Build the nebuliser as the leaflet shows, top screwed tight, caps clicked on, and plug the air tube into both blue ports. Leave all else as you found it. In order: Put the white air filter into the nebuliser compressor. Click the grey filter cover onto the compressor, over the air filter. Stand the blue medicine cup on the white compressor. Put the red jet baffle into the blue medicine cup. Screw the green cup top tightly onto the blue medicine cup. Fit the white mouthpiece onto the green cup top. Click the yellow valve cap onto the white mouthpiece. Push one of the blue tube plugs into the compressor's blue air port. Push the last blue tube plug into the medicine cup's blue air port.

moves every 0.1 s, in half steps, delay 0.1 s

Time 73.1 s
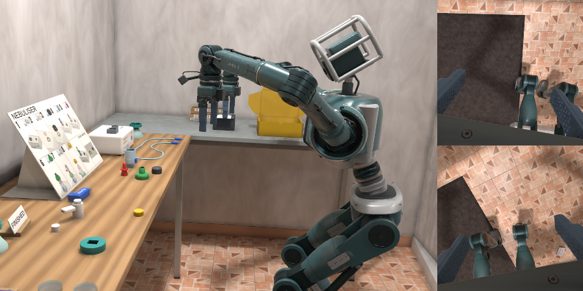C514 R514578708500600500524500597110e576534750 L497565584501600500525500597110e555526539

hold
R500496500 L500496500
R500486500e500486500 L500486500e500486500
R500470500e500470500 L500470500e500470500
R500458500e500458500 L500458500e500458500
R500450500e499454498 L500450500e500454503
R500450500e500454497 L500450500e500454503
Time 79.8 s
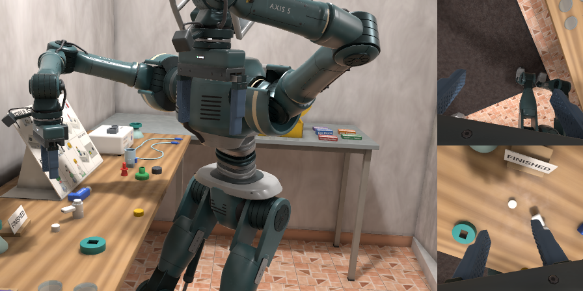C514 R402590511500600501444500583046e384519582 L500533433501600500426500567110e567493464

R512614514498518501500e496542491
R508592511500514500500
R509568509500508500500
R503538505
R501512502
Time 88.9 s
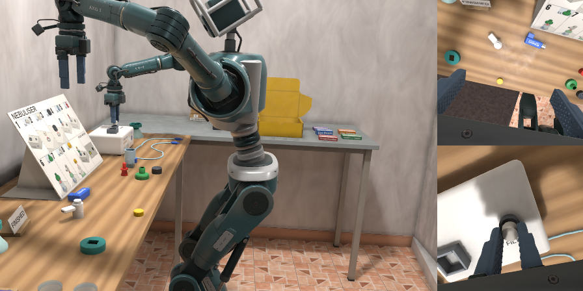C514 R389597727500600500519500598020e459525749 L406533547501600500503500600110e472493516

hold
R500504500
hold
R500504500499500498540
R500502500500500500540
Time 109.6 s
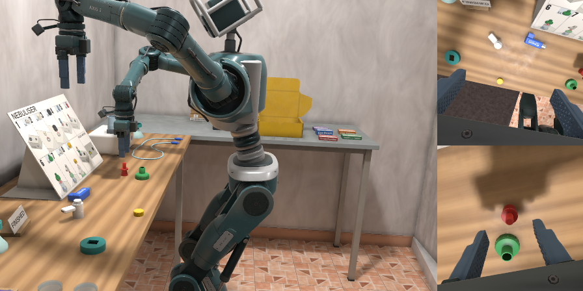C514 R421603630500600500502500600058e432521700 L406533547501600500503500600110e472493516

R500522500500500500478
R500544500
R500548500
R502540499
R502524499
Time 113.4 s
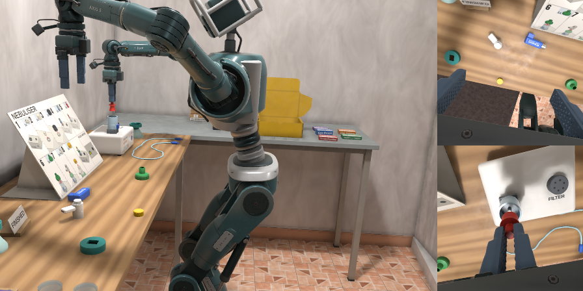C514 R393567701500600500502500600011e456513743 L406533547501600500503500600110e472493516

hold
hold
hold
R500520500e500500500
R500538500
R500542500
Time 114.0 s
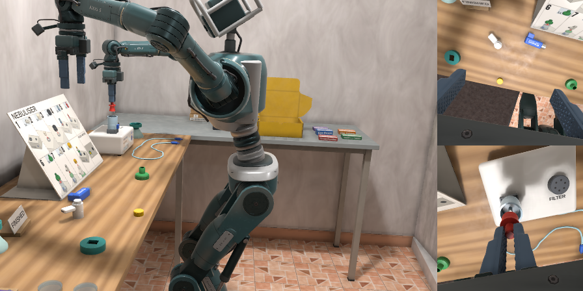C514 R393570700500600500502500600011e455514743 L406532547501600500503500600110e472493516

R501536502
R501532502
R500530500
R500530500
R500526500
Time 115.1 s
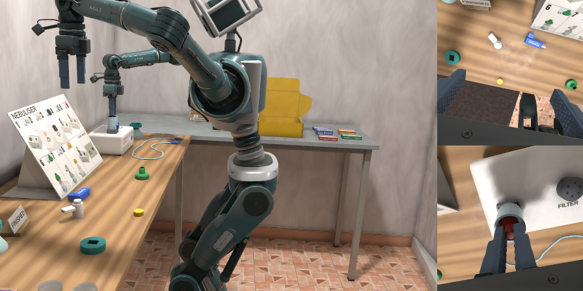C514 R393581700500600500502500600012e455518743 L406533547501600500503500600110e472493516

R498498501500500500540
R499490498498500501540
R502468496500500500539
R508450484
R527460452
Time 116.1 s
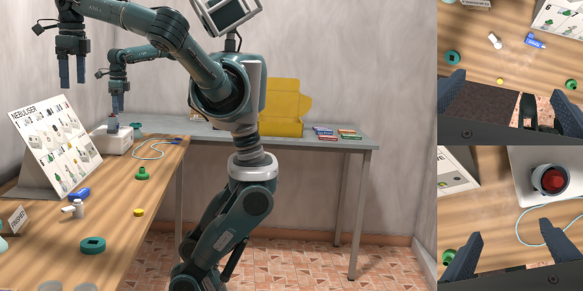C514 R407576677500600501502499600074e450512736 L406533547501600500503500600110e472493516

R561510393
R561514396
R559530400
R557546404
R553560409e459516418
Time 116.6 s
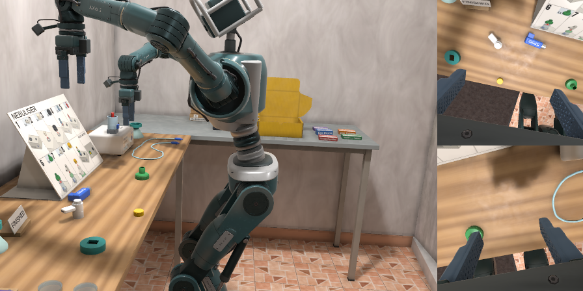C514 R423582650500600501502499600074e440511719 L406533547501600500503500600110e472493516

R549570414e463520413
R547576420
R543574426
R536564440
R526548457
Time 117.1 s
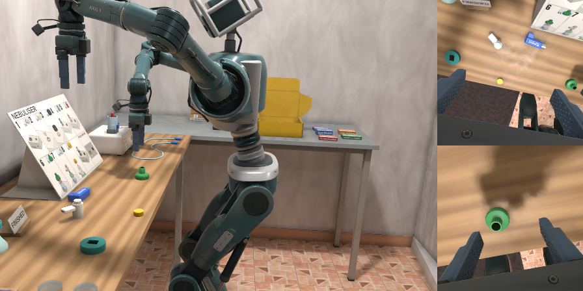C514 R436600628501600501502499600074e432519697 L406533547501600500503500600110e472493516

R512526479
R504508492
hold
hold
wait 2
R500500503
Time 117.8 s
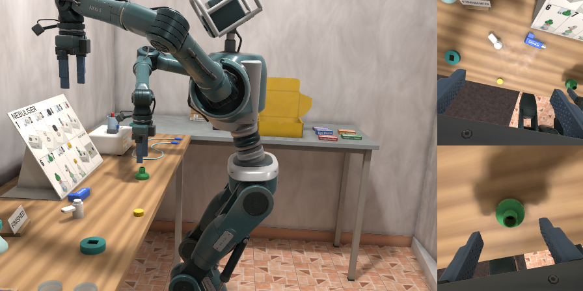C514 R439605624500600500502500600074e431521693 L406533547501600500503500600110e472493516

hold
hold
hold
R500524500
R502546499
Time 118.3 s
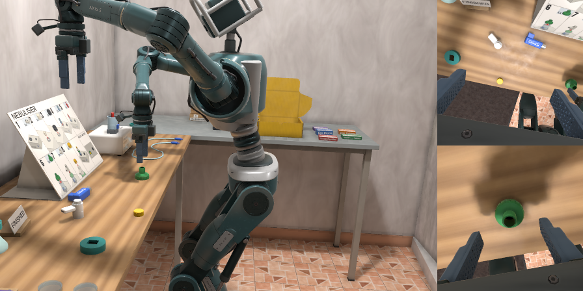C514 R439609624500600500502500600074e431522693 L406532547501600500503500600110e472493516

R502556499
R500554500
R500550500
R500540500
R500524500
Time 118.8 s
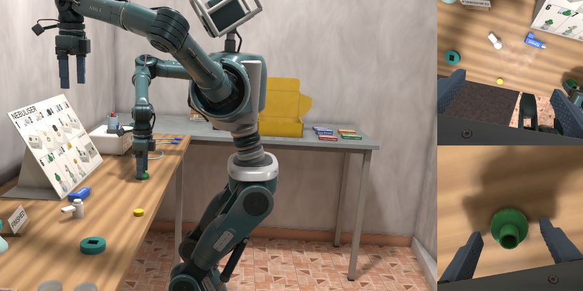C514 R439620624501600500502500600074e430531691 L406533547501600500503500600110e472493516

hold
hold
hold
R500500500500500500460
R500500500500500500460
R500500500500500500460
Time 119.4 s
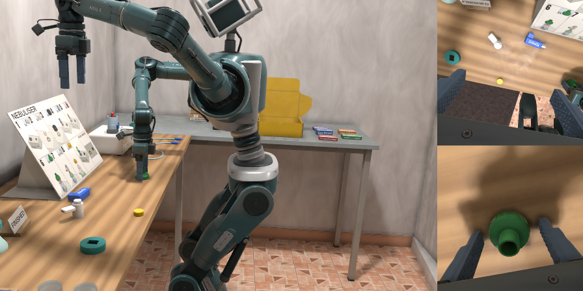C514 R439621624501600500502500600063e430531691 L406533547501600500503500600110e472493516

R500500500500500500460
R500500500500500500460
R500500500500500500490
R498480501500500500490
R497446502500500500490e503458508
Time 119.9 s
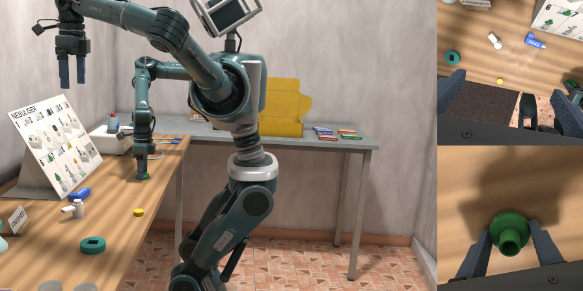C514 R439620624501600500502500600049e430531691 L406533547501600500503500600110e472493516

R492414513e507440527
R483394532
R471388550
R465388561
R459398571
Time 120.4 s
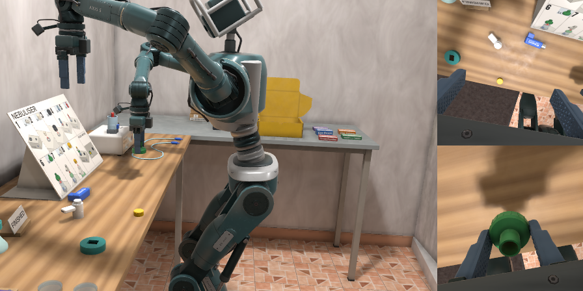C514 R433593634500600500502500600049e434514706 L406533547501600500503500600110e472493516

R451412583
R445432595
R439448604e545486584
R436462607e544492572
R434472611
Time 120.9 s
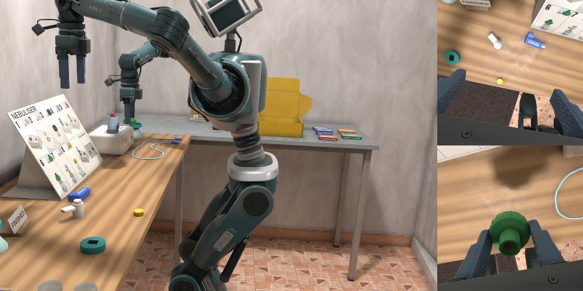C514 R418576659500600499502501600049e445509728 L406532547501600500503500600110e472493516

R433480613
R433486613
R435490612
R435494612e524510530
R441496600
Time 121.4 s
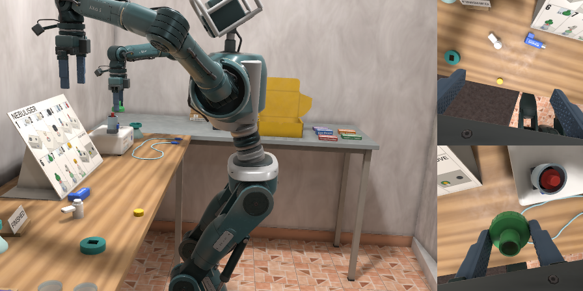C514 R400572689501600499502501600049e454513741 L406532547501600500503500600110e472493516

R453498580
R470500551
R486500522
hold
hold
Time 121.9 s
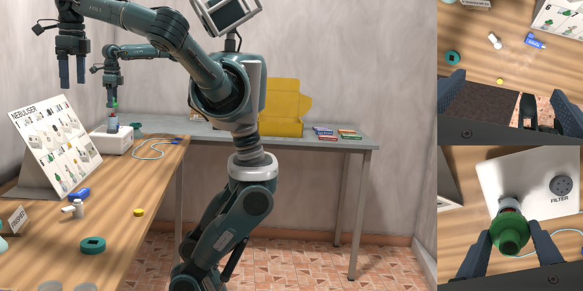C514 R393572701500600500502500600049e455514743 L406533547501600500503500600110e472493516

hold
hold
hold
R500500497
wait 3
R500524500
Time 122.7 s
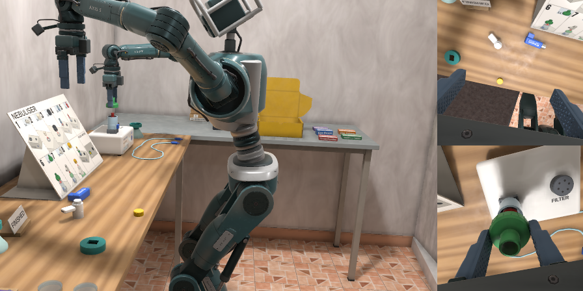C514 R393572700500600500502500600049e455514743 L406533547501600500503500600110e472493516

R500544500
R500550500
R498540501
R500534500
R500528500
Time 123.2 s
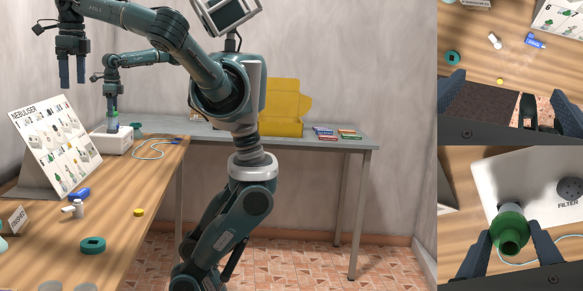C514 R393582700500600500502500600049e454519743 L406532547501600500503500600110e472493516

R500520500
hold
hold
hold
R500510500500546500500e498496497
R500510500500590500500e500490497
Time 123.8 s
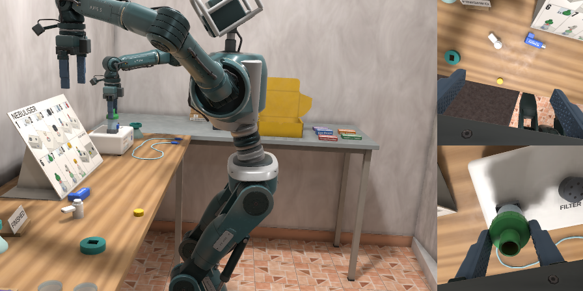C514 R393584700500600500505500600049e454519743 L406532547501600500503500600110e472493516

R500510500499610498500
R500510500499612498500
R500510500500612500500
R501510502500612500500e502492499
R501510502499614498500e500490497
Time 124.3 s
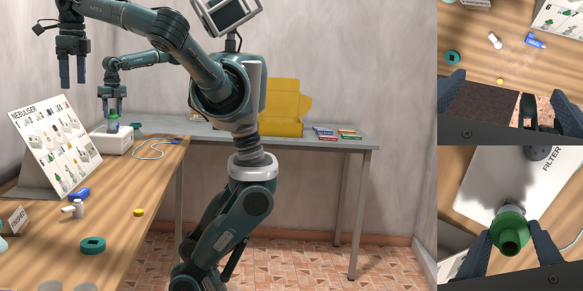C514 R393584700500600500586500550049e454517743 L406532547501600500503500600110e472493516

R501510502499614498500e502492499
R503510500500612500500e503494500
R503510500500612500500e503494500
R504510502500614500500e502492499
R504510502500612500500e502492499
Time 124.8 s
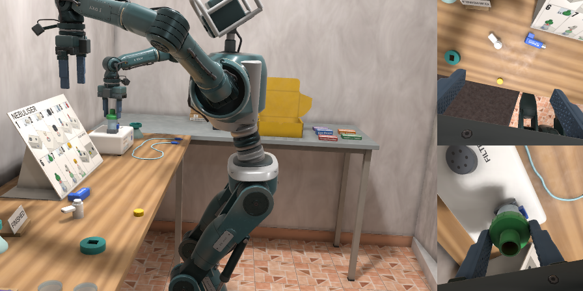C514 R393584700499600499588500452049e455514742 L406533547501600500503500600110e472493516

R504510499499612498500e500492497
R504510499499612498500
R506510498499612498500
R506510498499614498500
R506510498499614498500e497488492
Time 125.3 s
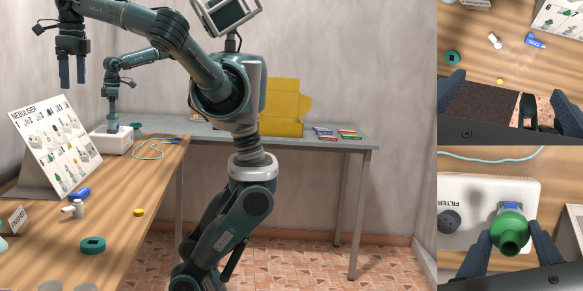C514 R393584700498600500506500400049e455512741 L406533547501600500503500600110e472493516

R505510497499612498500e497496495
R505510497498612497500e498506501
R505510497496612498500
R504510495497612500500
R504510495497612500500e497504500
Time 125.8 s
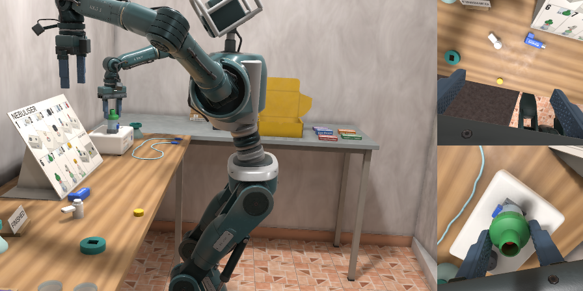C514 R393584701499600501418500443049e454510740 L406532547501600500503500600110e472493516

R504510495497612500500e497512502
R501510494497614500500
R501510494498614501500
R501510494498604501500
R499510496498566501500
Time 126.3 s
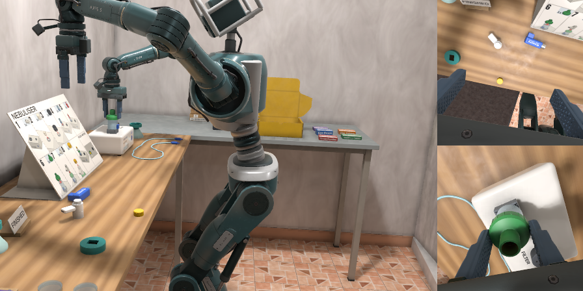C514 R393584701500600501408500540049e454510740 L406532547501600500503500600110e472493516

R499510496498526501500
hold
hold
R498502501500500500500
hold
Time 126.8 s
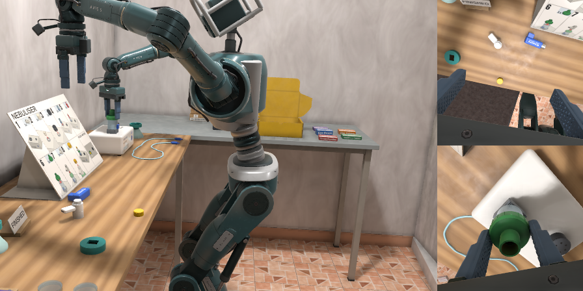C514 R393584701501600501418500558049e454510740 L406532547501600500503500600110e472493516

hold
hold
R500500500
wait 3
R500500500500500500514
hold
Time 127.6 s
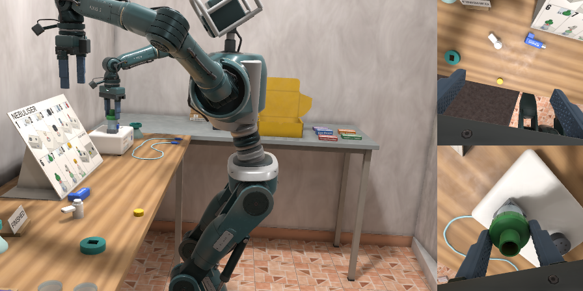C514 R393584701500600501418500558049e454510740 L406532547501600500503500600110e472493516

hold
hold
hold
R499504498500476500500
R499508496500438500500
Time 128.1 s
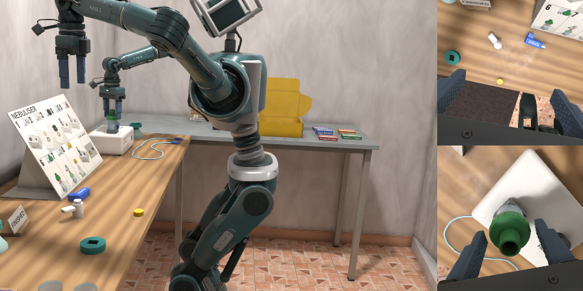C514 R393585701500600501415500552063e454511740 L406532547501600500503500600110e472493516

R500508497500414500500
R500504497500406500500
R502502499500404500500
R501500502500404500500
R501500502500404500500e502504503
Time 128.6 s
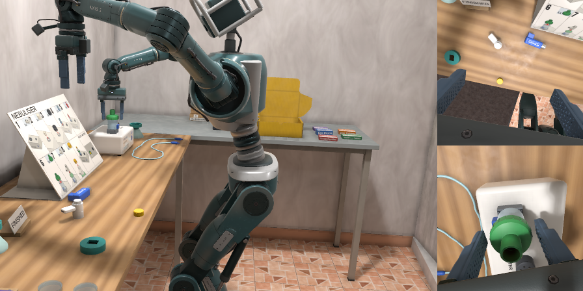C514 R393586700500600501404500472063e454514741 L406533547501600500503500600110e472493516

R500500500500406500500
R500500497500430500500
R500500500500466500500
hold
R500500500
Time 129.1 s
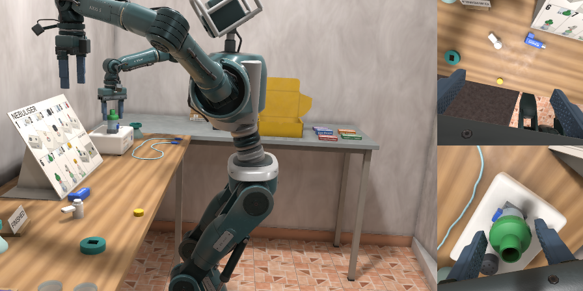C514 R393586700500600500430500429063e454515742 L406532547501600500503500600110e472493516

R500500500500502500460
R500500500500502500460
R500500500500500500460
R500500500500500500460
R500500500500500500490
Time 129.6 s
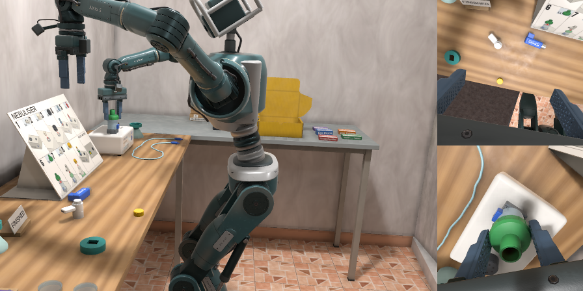C514 R393586700500600500429500429049e454515742 L406532547501600500503500600110e472493516

R500500500500528500490
R500500500500570500490
R500500500500598500500
R500500500500606500500e498486494
R500500500500596500500
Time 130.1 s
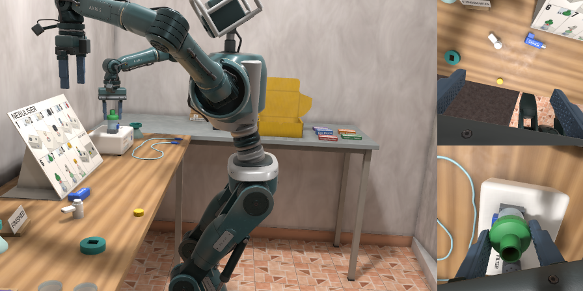C514 R393586700500600501401500484049e454513741 L406532547501600500503500600110e472493516

R500500500500578500500
R500500500500558500500
R501500502500544500500
R501500502500530500500
hold
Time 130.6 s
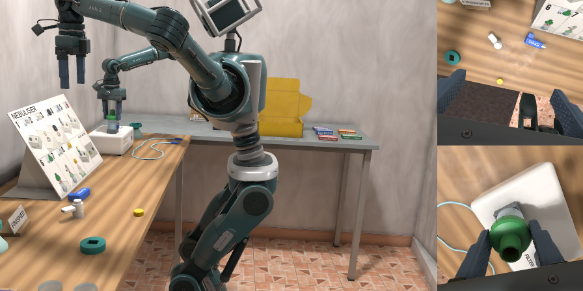C514 R393586700500600501405500531049e454512740 L406533547501600500503500600110e472493516

R502500499500508500500
hold
R503500500500506500517
hold
R500498500
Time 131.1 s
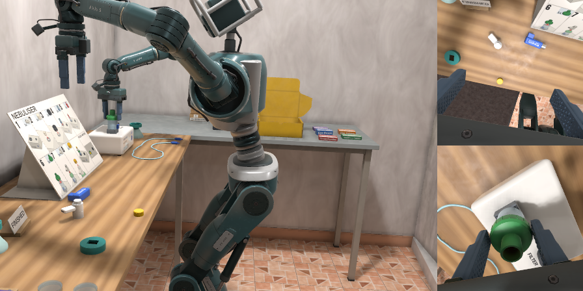C514 R393586700500600501406500534063e454512741 L406533547501600500503500600110e472493516

hold
R500498500
R500480500
R500452500
R497428485500486500500
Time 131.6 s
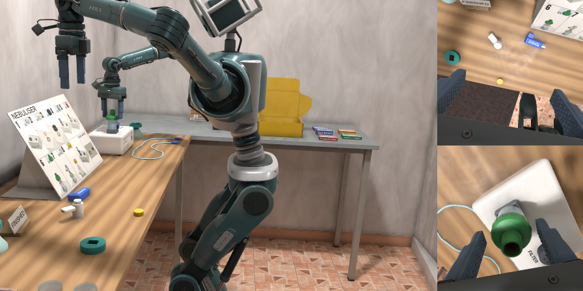C514 R393581700500600501406500535065e455510741 L406533547501600500503500600110e472493516

R493416463500466500500
R486432432500440500500e477470457
R481468403500418500500e457484440
R479502390500408500500e447504432
R479524390500408500500e448514429
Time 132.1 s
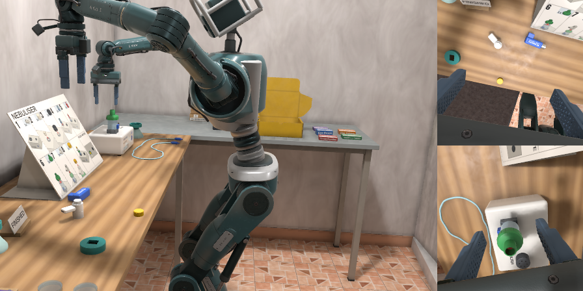C514 R389568681500600501403500478065e447506729 L406532547501600500503500600110e472493516

R483532407500424500500
R486532429500448500500
R492524457498472501500
R497512482
hold
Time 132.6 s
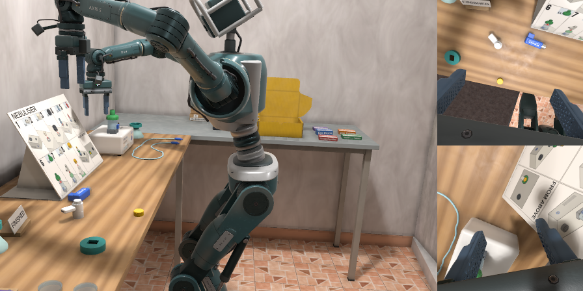C514 R387575664500600500420500439065e439510718 L406533547501600500503500600110e472493516

R501500502500500500500
hold
hold
B500501504
B500503514
B500505527
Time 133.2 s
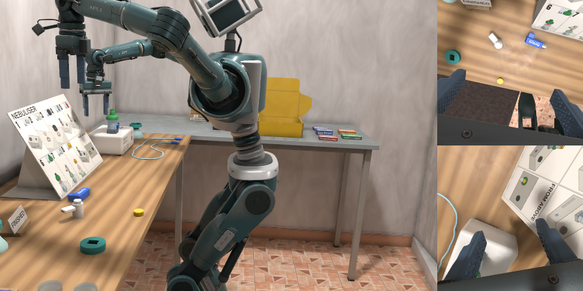C514 R386575662500600500421500438065e438510716 L407532545501600500502500600110e474493515

B500508540
B500510552
B499512562
B499513569
B499514574
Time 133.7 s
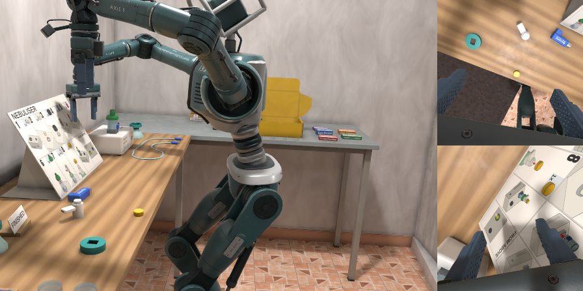C514 R383575630500600500435500424065e423510693 L427533519501600500482500598110e498493503

B499514576
B499514575
B500514572
B500513567
B499511559
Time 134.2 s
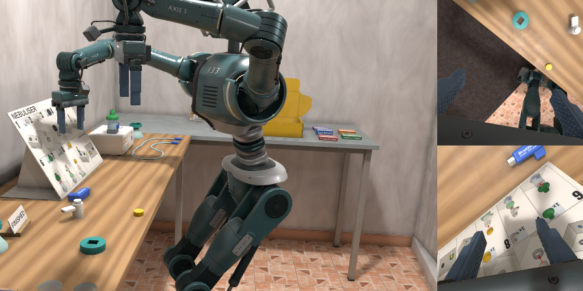C514 R389575586500600500458500409065e411510658 L461533491501600500456500590110e534493495

B499509548
B500507536
B500504523
hold
hold
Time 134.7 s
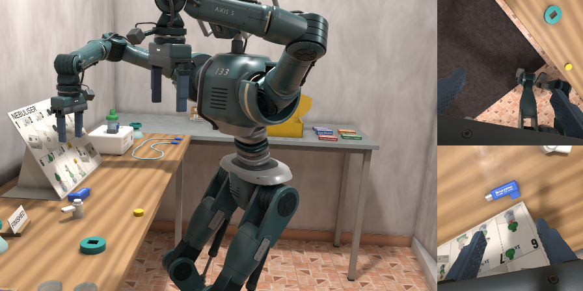C514 R395575568500600500469500405065e408510642 L478533482500600501446500584110e550493494

hold
hold
hold
hold
hold
L493526517500504500460e497518490
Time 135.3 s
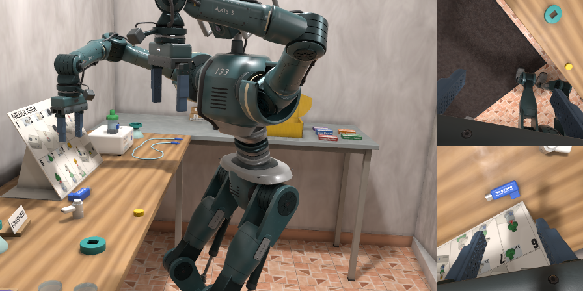C514 R395575568500600500469500405065e408510642 L478533482501600500446500584110e550493494

L485554535500506500460e496528483
L477578548500510500460e492526486
L473588558500516500460e486522488
L472596564500520500461e476532483
L471598567500520500500
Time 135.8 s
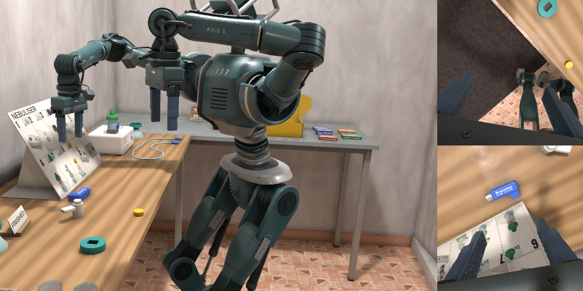C514 R395575568500600500469500405065e408510642 L473550494501600500454501589078e546500490

L471598567501522502500
L470594568501524502500
L468592569501524502500
L468592572500524500500e435508502
L467590575500524500500e424510507
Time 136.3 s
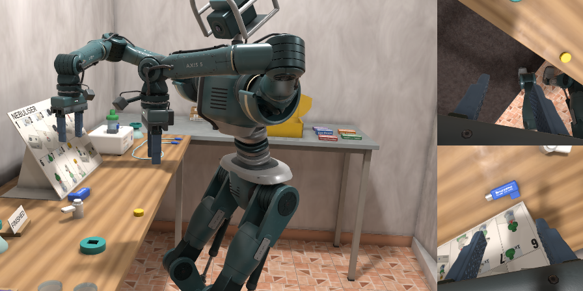C514 R395575568500600500469500405065e408510642 L465575512501600500474500597053e532505489

L467588575500524500500e418516512
L465588576501522502500e414524517
L467586578501522502500
L467584578500520503500
L468578572500516503500
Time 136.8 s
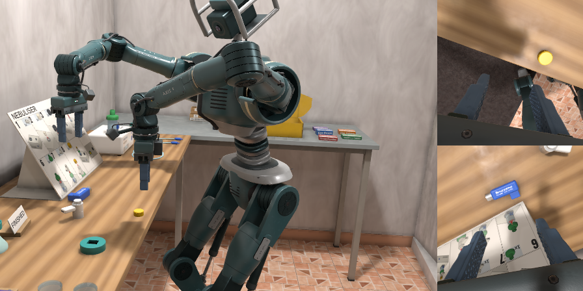C514 R395575568500600500469500405065e408510642 L456599532501600500495500600053e509512494

L474564560500510500500
L481548545500506500500
L488524525501504502500
L496508508
hold
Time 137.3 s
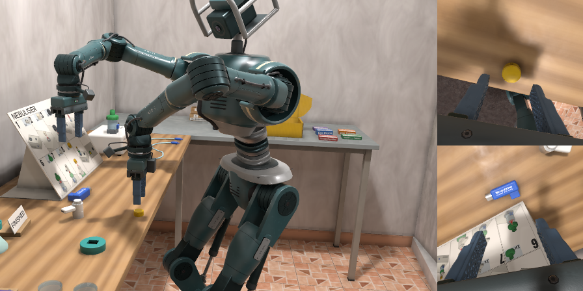C514 R395575568500600500469500405065e408510642 L451612544500600500503500600053e498518499

hold
L500522500e489504508
L498542501e483516510
L498548501e485528506
L499540498
